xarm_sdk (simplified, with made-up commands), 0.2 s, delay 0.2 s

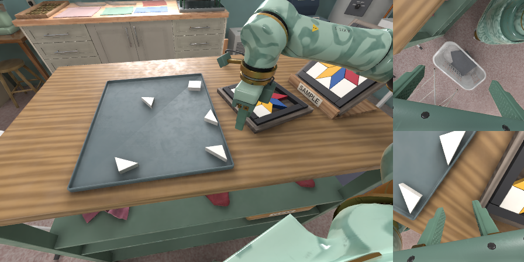R 385 -299 1003, 0 -1 -100, 52 -85 1, 47. L 300 317 1082, 1 0 -100, -97 -26 -1, 110. Base. Head -28 48. Camera 160 -37 1310, 59 -32 -74, -47 -88 0
right.set_servo_cartesian([384.8, -298.6, 1003.4, 179.5, 0.2, 31.3])
right.set_gripper_position(361)
left.set_servo_cartesian([299.7, 317.2, 1081.8, -179.6, -0.2, -75.2])
left.set_gripper_position(850)
base.move(0.0, 0.0, 0.0)
head.move(-28.1, 48.0)

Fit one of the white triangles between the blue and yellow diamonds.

right.set_servo_cartesian([362.0, -218.1, 993.4, 179.7, 0.1, 26.9])
left.set_servo_cartesian([299.8, 317.2, 1081.5, -179.6, -0.3, -75.2])
